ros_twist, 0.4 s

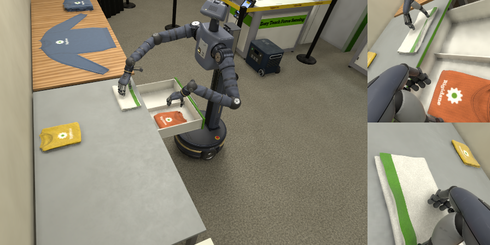R 709 -59 835, 0 0 -100, 71 70 0, 84, tips 15 -3 124, 21 96 126, 4 96 125, -13 97 122, -27 94 107. L 430 259 880, 0 0 -100, -76 65 0, 68, tips 15 -6 125, 21 -88 125, 4 -89 125, -12 -89 122, -27 -89 109. Base. Camera 1016 1497 2026, -34 -63 -69, -91 40 8

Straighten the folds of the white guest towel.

right_twist: {linear: {x: 0.000, y: 0.001, z: -0.023}, angular: {x: 0.00, y: 0.00, z: 0.00}}
right_gripper: {position: 0.084}
right_thumb: {thumb_x: 0.000, thumb_y: 0.000, thumb_z: 0.000}
right_index: {index_x: 0.000, index_y: 0.000, index_z: 0.000}
right_middle: {middle_x: 0.000, middle_y: 0.000, middle_z: 0.000}
right_ring: {ring_x: 0.000, ring_y: 0.000, ring_z: 0.000}
right_little: {little_x: 0.000, little_y: 0.000, little_z: 0.000}
left_twist: {linear: {x: 0.000, y: 0.000, z: 0.000}, angular: {x: 0.00, y: 0.00, z: 0.00}}
left_gripper: {position: 0.068}
left_thumb: {thumb_x: 0.000, thumb_y: 0.000, thumb_z: 0.000}
left_index: {index_x: 0.000, index_y: 0.000, index_z: 0.000}
left_middle: {middle_x: 0.000, middle_y: 0.000, middle_z: 0.000}
left_ring: {ring_x: 0.000, ring_y: 0.000, ring_z: 0.000}
left_little: {little_x: 0.000, little_y: 0.000, little_z: 0.000}
cmd_vel: {linear: {x: 0.000, y: 0.000}, angular: {z: 0.000}}
